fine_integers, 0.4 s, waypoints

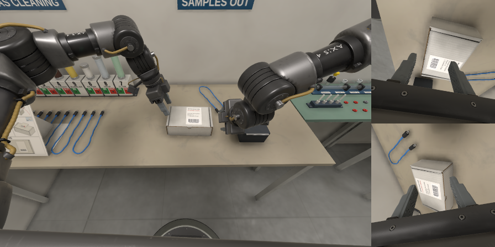R 513 -131 171, 59 11 -80, -80 -9 -60, 60. L 573 95 178, 0 -31 -95, 100 0 0, 60. Base. Head 2 49. Camera 128 3 592, 65 2 -76, 4 -100 0
51335,-13109,17074,-19394,17075,-5315,6036,57287,9508,17802,20524,20452,-3273,6029,0,0,0,358,8617

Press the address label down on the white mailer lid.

done
